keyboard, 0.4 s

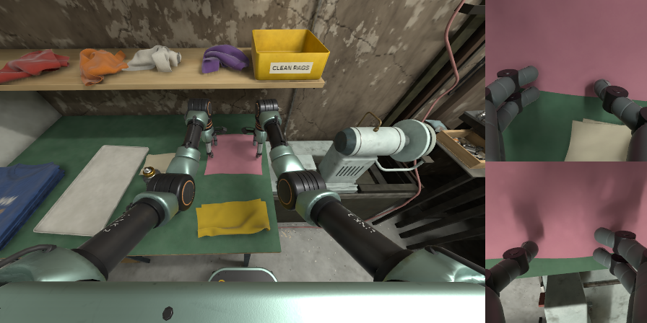R 71 576 529, -6 100 7, 1 -7 100, 56, tips 0 -37 145, 12 36 146, -12 36 147. L -145 575 529, 4 100 6, 0 6 -100, 55, tips 0 37 145, 12 -36 147, -12 -35 147. Base. Head 0 52. Camera 1385, 0 79 62, 100 0 0

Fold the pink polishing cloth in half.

R> d1 f9 w1 k2 q1 l2 L> f9 k2 j1
